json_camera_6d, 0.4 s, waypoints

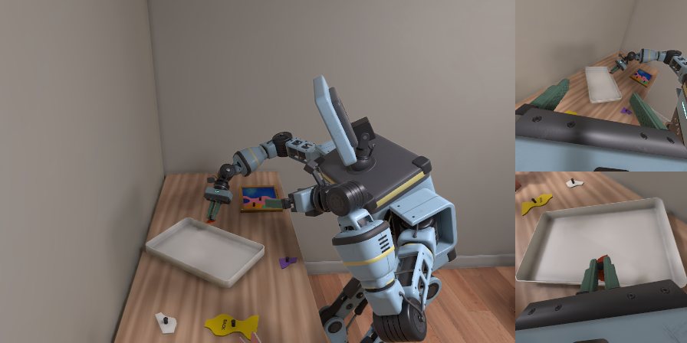R -196 191 1691, -27 89 -37, -94 -15 32, 11. L 77 70 1072, -61 5 79, 77 -21 60, 110. Base. Camera 980, 1 -91 -41
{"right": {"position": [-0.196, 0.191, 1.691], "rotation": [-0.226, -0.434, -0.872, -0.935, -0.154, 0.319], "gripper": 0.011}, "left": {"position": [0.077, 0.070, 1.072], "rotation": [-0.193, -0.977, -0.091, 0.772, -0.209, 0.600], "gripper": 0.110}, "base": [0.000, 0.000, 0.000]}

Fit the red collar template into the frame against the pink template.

{"right": {"position": [-0.136, 0.138, 1.812], "rotation": [-0.110, -0.414, -0.904, -0.985, -0.076, 0.155], "gripper": 0.000}, "left": {"position": [0.077, 0.070, 1.072], "rotation": [-0.193, -0.977, -0.090, 0.772, -0.208, 0.601], "gripper": 0.110}, "base": [0.000, 0.000, 0.000]}
